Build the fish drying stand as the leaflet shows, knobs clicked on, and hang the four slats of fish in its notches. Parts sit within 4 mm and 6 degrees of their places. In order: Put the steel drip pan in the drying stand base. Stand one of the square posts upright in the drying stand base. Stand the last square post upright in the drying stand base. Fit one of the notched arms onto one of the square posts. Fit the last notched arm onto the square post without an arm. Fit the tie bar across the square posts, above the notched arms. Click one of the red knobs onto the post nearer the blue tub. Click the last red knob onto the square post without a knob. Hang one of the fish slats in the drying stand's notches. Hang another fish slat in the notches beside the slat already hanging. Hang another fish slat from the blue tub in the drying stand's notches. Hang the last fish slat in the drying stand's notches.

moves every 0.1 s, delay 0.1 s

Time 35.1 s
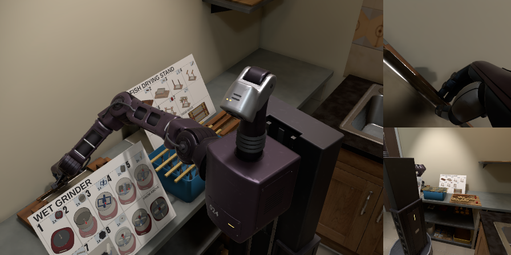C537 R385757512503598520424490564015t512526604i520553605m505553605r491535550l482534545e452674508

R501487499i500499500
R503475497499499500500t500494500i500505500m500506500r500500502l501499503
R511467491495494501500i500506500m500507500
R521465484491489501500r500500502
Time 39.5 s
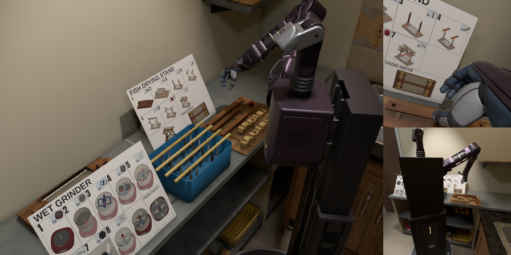C537 R550717623479596480445506583027t512520604i520559605m505560606r491534555l482533550e617626592

B486485467
B493492483
hold
hold
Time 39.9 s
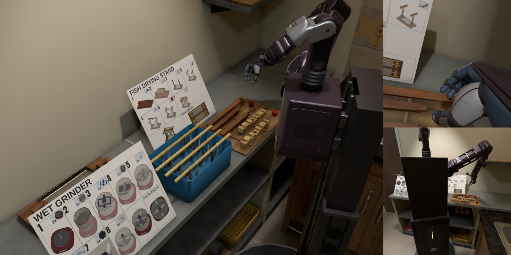C537 R568717630477596481452506587027t512520604i520559605m505560606r491534555l482533550e628626594

hold
hold
hold
hold
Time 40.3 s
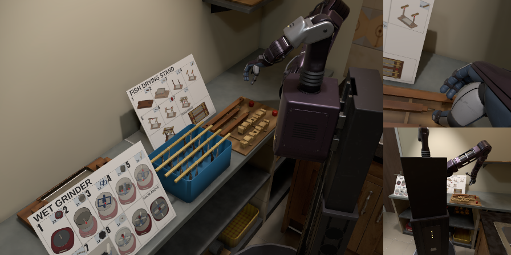C537 R566717630478596482452506587027t512520604i520559605m505560606r491534555l482533550e628626594

hold
hold
hold
hold
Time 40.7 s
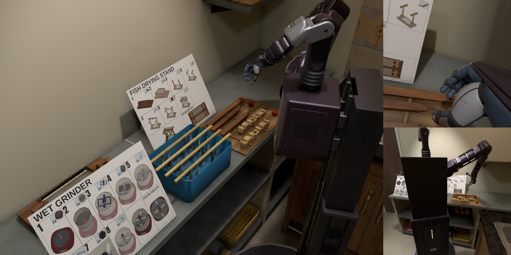C537 R566717630478596481452506587027t512520604i520559605m505560606r491534555l482533550e628626594

R499508497499497502500
R498517495497494504500
R497527494496491507500
R496533492495488509500
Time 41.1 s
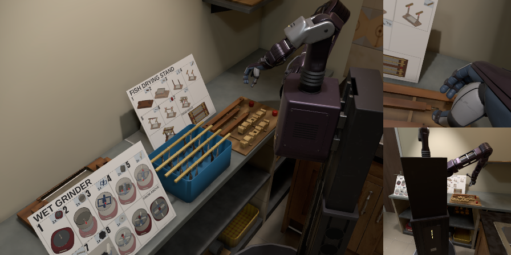C537 R566722628475594478447506584027t512520604i520559605m505560606r491534555l482533550e629630595

R495537491494486510500
R495538491494486509500e498538516
R495538491494487509500e491537517
R495536491495488509500e487534516
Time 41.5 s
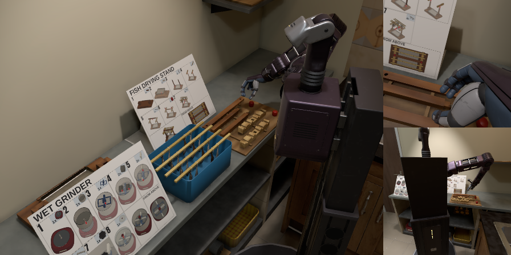C537 R564736625468588465431504572027t512520604i520559605m505560606r491534555l482533550e632645601

R496530492496490508500
R498521495497492506500
R499511497
R499504498
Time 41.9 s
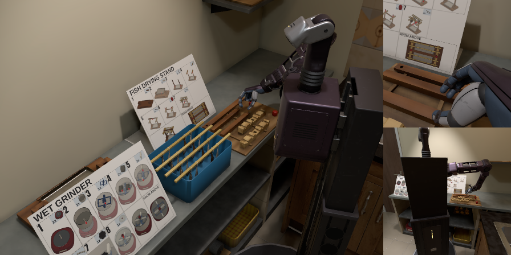C537 R563748622465582455422500562027t512520604i520559605m505560606r491534555l482533550e626657606

hold
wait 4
R499500499
R499501499
hold
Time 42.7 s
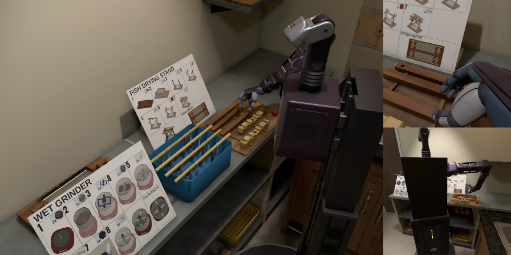C537 R563748622465582455422500562027t512520604i520559605m505560606r491534555l482533550e626658607

hold
hold
R499507500
R499515500
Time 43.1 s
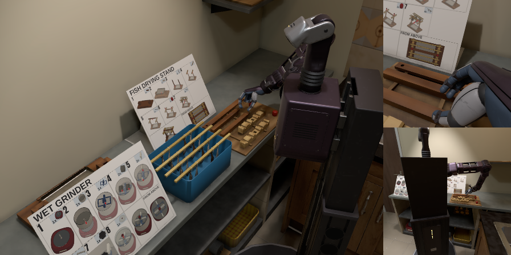C537 R563748622465582455422500562027t512520604i520559605m505560606r491534555l482533550e626658607

R499520500
R500520499500499500500
R500519499
R499517499
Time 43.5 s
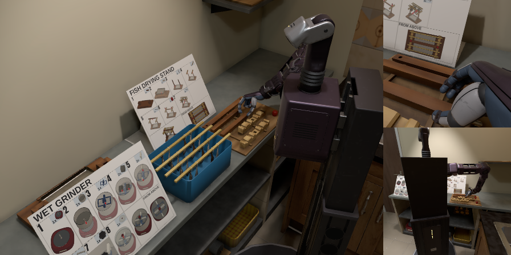C537 R563756622465582455421500562027t512520604i520559605m505560606r491534555l482533550e623663609

R499510499
R499504499
R500500499
Rt500505500i500496500m500494500
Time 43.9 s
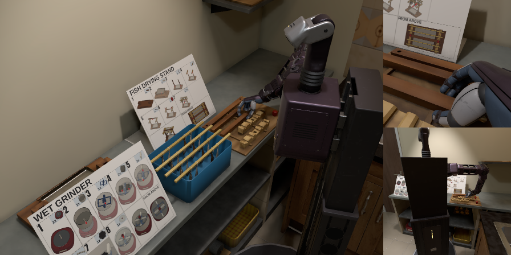C537 R563760622465582455421500562027t512520604i520559605m505560606r491534555l482533550e619666610

hold
Rt500505500i500496500m500494499
Rt500504500i500496500m500494499
Rt500499500i500496500m500499500
